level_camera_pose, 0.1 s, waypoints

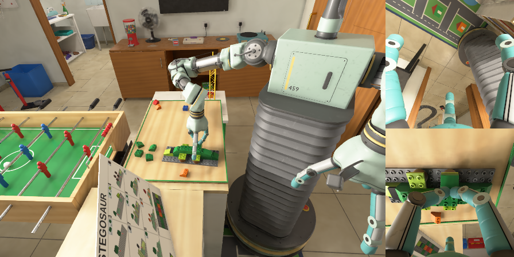R -5 629 687, 0 100 -1, 77 0 -63, 70, tips 0 -8 146, 6 5 146, -98 57 126. L 271 367 222, 0 100 0, -84 0 54, 142, tips 0 82 147, 71 -41 147, -71 -41 147. Base. Camera 708, -3 62 78, 100 5 0
R499657422500600499577500437070t500500500i500500500m500500500 L568592305500600500416500554142t500500500i500500500m500500500 B500500500

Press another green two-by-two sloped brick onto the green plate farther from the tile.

R499661423500600500577500437071t500499501i501498502m501499500 B499500500
